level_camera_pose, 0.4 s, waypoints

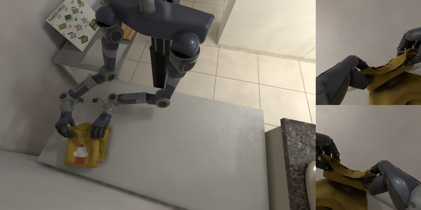R -516 814 216, 31 60 -74, -3 -77 -64, 4, tips 17 37 123, 21 56 125, 4 56 125, -12 51 122, -28 52 109. L -385 814 210, -37 60 -71, 3 77 64, 6, tips 16 -36 124, 22 -57 126, 4 -57 126, -12 -51 122, -27 -52 109. Base. Camera 943, -2 90 44, 100 3 0
R371703304531560426497423436004t500500500i500500500m500500500r500500500l500500500 L404704303463560429503577564006t500500500i500500500m500500500r500500500l500500500 B500500500

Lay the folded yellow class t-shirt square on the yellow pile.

R371708310532556423498420440000t500514495i499490496m501497498r500499500 L404708308463556426502580559000t501482494i499512496m500506497
